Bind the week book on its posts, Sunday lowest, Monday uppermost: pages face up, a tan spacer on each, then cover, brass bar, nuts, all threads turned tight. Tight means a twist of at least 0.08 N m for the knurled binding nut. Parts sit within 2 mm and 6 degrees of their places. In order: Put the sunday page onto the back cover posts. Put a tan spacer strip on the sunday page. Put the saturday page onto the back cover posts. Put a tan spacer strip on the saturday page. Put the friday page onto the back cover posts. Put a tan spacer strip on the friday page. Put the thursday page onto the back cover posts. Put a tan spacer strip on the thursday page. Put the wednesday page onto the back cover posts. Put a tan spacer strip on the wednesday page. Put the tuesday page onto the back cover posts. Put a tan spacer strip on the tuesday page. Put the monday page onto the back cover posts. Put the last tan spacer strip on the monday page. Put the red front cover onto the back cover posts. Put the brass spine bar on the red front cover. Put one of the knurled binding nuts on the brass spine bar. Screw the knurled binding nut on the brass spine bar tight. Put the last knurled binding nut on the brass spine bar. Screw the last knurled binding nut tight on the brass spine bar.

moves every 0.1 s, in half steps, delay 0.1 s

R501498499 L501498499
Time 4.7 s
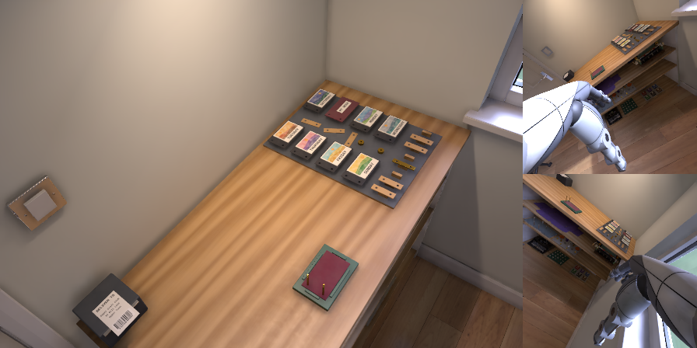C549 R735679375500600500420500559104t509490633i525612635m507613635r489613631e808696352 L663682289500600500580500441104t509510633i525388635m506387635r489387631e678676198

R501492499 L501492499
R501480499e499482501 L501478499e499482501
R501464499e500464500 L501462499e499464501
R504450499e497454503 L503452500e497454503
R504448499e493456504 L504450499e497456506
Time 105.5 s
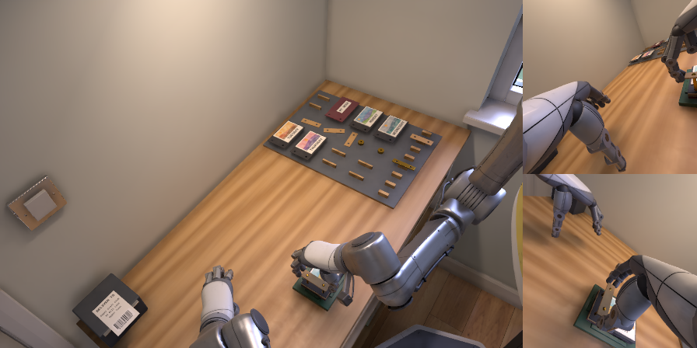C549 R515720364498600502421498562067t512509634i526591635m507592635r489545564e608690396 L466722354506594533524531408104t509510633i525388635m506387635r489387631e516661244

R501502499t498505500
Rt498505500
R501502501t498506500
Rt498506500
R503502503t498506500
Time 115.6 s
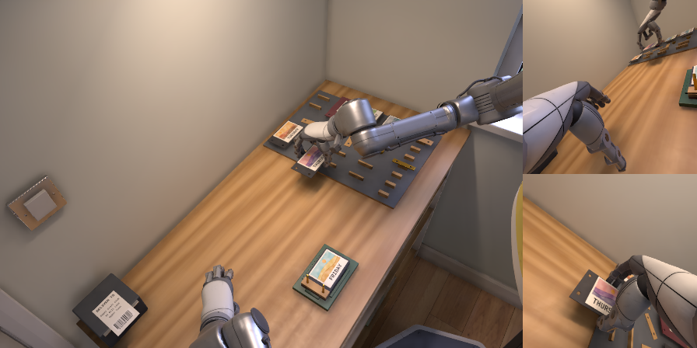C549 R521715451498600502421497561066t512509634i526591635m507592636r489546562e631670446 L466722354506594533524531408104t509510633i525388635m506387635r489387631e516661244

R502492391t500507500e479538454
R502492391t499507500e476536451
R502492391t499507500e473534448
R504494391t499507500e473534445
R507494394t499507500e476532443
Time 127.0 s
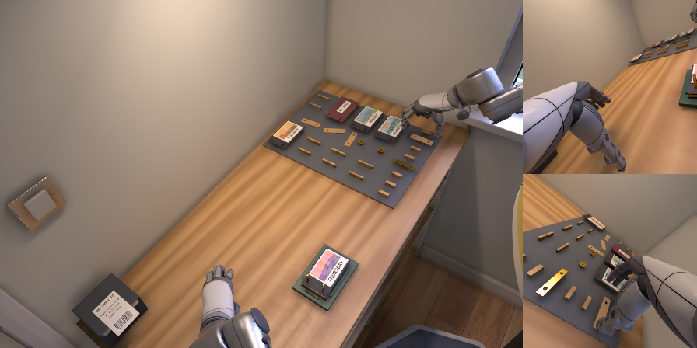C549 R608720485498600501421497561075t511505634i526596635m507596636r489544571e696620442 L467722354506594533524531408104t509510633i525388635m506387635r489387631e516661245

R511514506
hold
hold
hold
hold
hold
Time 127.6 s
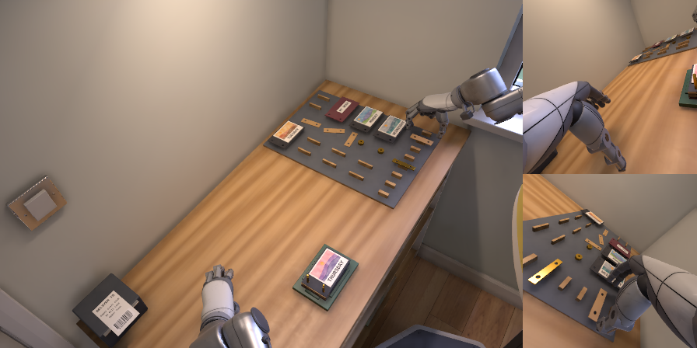C549 R611722487498600501421497561075t511505634i526596635m507596636r489544571e696622441 L467722355506594533524531408104t509510633i525388635m506387635r489387631e516661245

R500498494
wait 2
R500496497
hold
R501500499
R501508499
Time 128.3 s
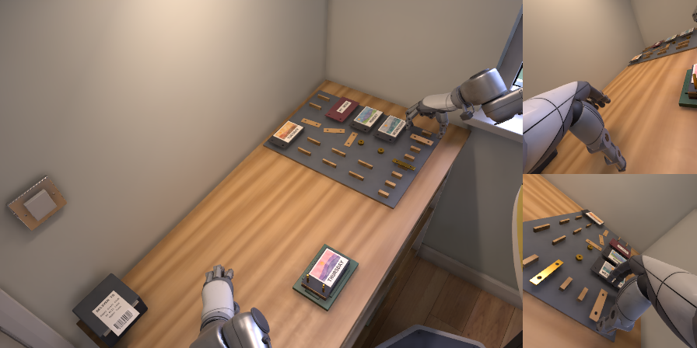C549 R610723486498600501421497561075t511505634i526596635m507596636r489544571e696622441 L466722355506594533524531408104t509510633i525388635m506387635r489387631e516661245

R499518499
R500524497500502500500
R500526497
R500522497
R501516499
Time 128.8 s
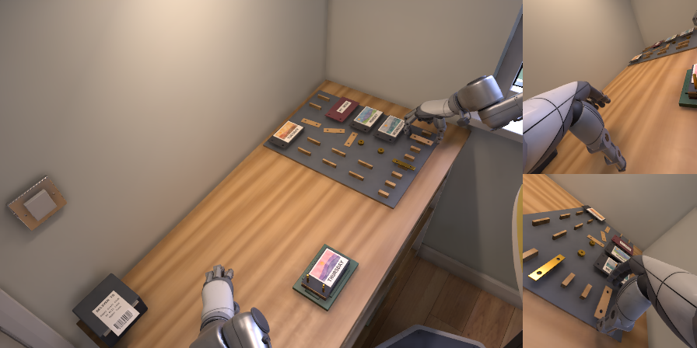C549 R610729486498600501421498562075t511505634i526596635m507596636r489544571e695628440 L466722355506594533524531408104t509510633i525388635m506387635r489387631e516661245

R501510499
R503506497
R503502497
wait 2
Rt500502500i499497500m500497500
Rt501504500i499495500m500495500
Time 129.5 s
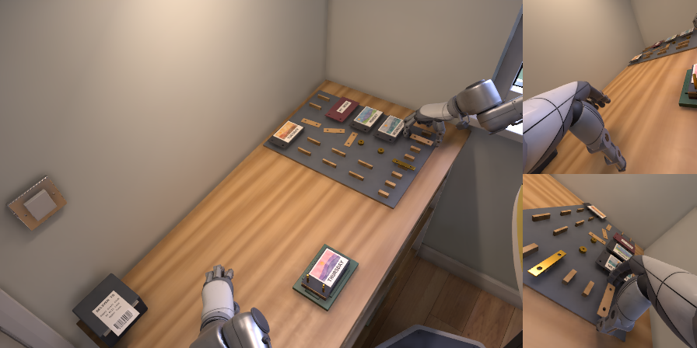C549 R610731486498600501421498562072t511506634i526595635m507595636r489544571e695630439 L466722355506594533524531408104t509510633i525388635m506387635r489387631e516661245

hold
Rt501504500i500495500m500495500
Rt500499500i500495500m500495500
Rt500503500i500499500m500498499
Rt500506500r500500497
Rt501508500i500499500m500499499
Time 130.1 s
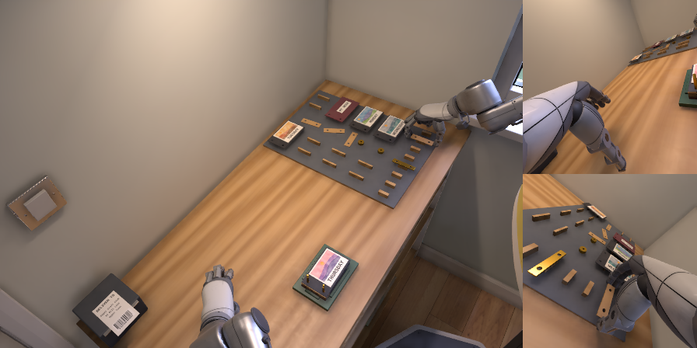C549 R610731486498600501421498562068t511507634i525591635m507591635r489544571e695630439 L466722355506594533524531408104t509510633i525388635m506387635r489387631e516661245

Rt500506500r500500497
Rt500505500r500500497
hold
hold
R500490497t500505500r500501499
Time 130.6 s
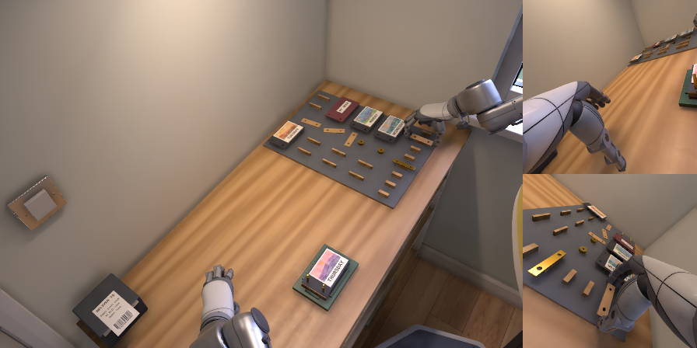C549 R610731486498600501421498562067t512508634i526591635m507592635r489544566e695630439 L466722355506594533524531408104t509510633i525388635m506387635r489387631e516661245

R500480497
R500470497
R497462494
R485452487
R468448475e494462525
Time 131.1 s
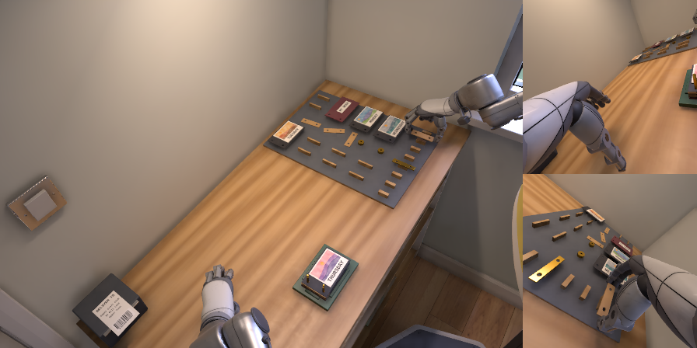C549 R609724486498600502421498562067t512508634i526591635m507592635r489545565e696623441 L467722355506594533524531408104t509510633i525388635m506387635r489387631e516661245

R446460457
R429478446
R418488440
R415492437
R416494434
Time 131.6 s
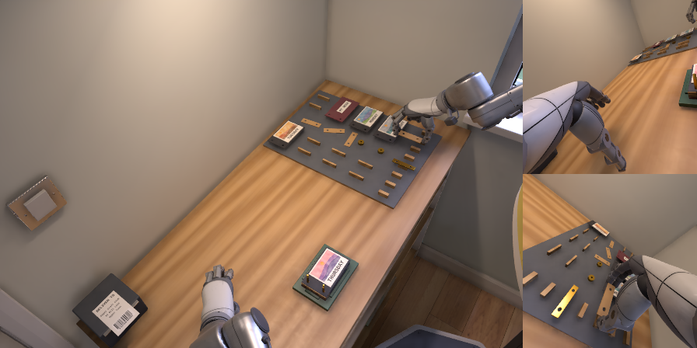C549 R592717473498600502422497562067t512508634i526591635m507592635r489545565e689628447 L466722355506594533524531408104t509510633i525388635m506387635r489387631e516661245

R416494434500498500500e446556521
R417494435
R417492435
R418492431
R423492427
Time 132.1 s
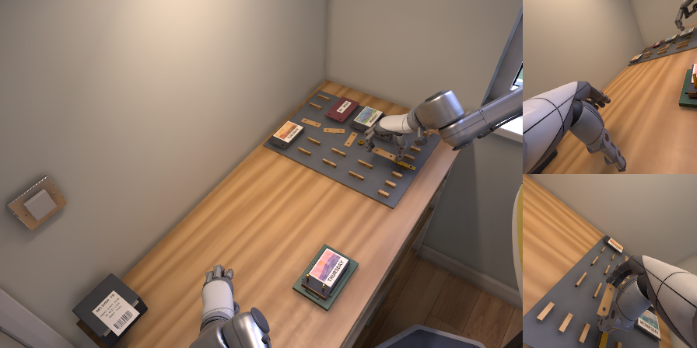C549 R569716456498600502421497561067t512508634i526591635m507592635r489545565e673646449 L466722355506594533524531408104t509510633i525388635m506387635r489387631e516661245

R427494423e427572492
R430494420
R433494417
R437494416
R442494412e422562464
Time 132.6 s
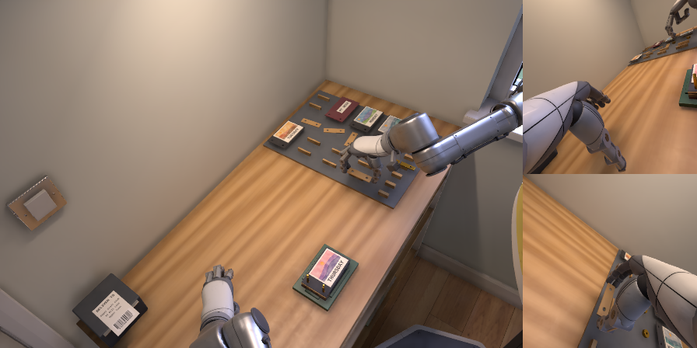C549 R549715435498600502421497561067t512508634i526591635m507592635r489545565e653666443 L466722354506594533524531408104t509510633i525388635m506387635r489387631e516661245

R446492408e420558460
R450494407e424554451
R455494405497498500500e427550446
R459494401e428546441
R463494400e430542437
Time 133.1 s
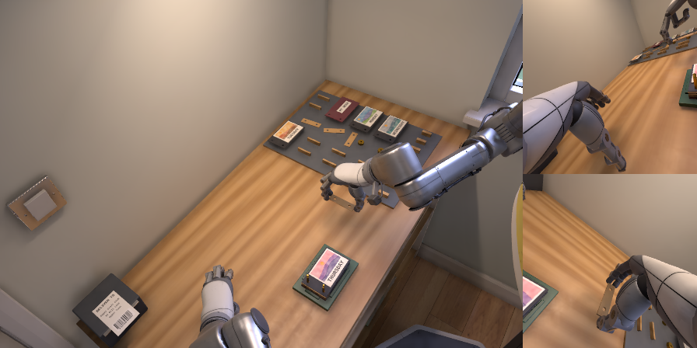C549 R534713410498600501421498561067t512508634i526591635m507592635r489545565e633680429 L466722354506594533524531408104t509510633i525388635m506387635r489387631e516661245

R465494401e433536434
R466494403e434530433
R466494403500498500500e435524432
R467496404e437518430
R470498416500500500500e445512436
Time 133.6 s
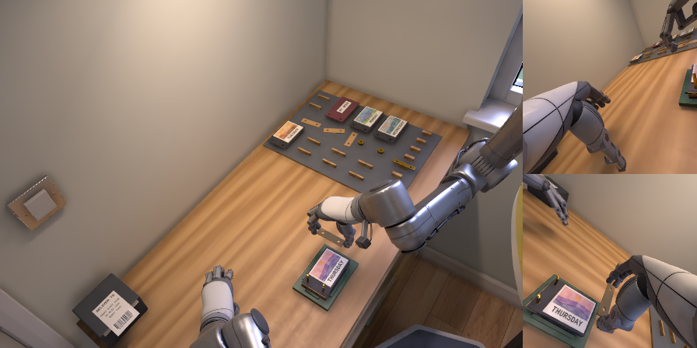C549 R524712383498600501420498560067t512508634i526591635m507592635r489545565e615688410 L466722354506594533524531408104t509510633i525388635m506387635r489387631e516661244

R474502429e455508446
R480512447e470504462
R487520466
R492520480
R496514490
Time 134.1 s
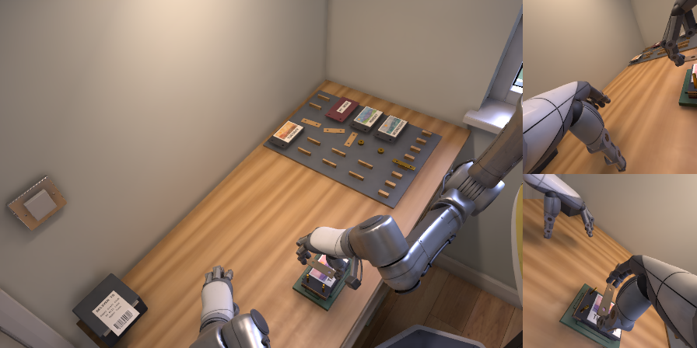C549 R518715367498600502420498560067t512508634i526591635m507592635r489545565e608689400 L466722354506594533524531408104t509510633i525388635m506387635r489387631e516661244

R499510496
R499506499
R500502500
hold
R503500500
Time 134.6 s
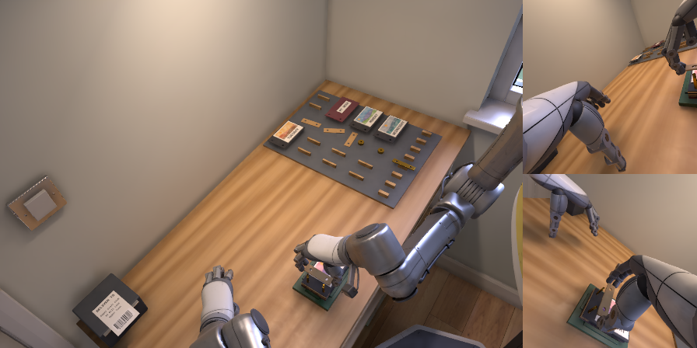C549 R517717366498600501420498560067t512508634i526591635m507592635r489545565e608689400 L466722354506594533524531408104t509510633i525388635m506387635r489387631e516661244

hold
hold
hold
R503498503
R504498504
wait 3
